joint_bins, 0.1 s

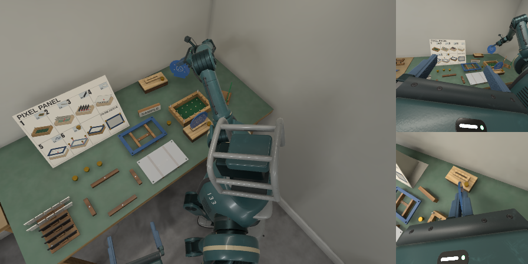R joints 149 33 100 88 -99 -67 69, 301 -705 213, 70 -13 -71, -18 -98 0, 4. L joints 44 28 24 130 -79 92 -7, 356 199 393, 42 -90 -7, -90 -41 -13, 110. Torso joints 362. Base. Camera 221 315 1157, -4 -53 -85, -100 -5 8

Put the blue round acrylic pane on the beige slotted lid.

128 127 128 129 128 128 128 0 128 128 128 127 128 128 127 255 128 119 118 134
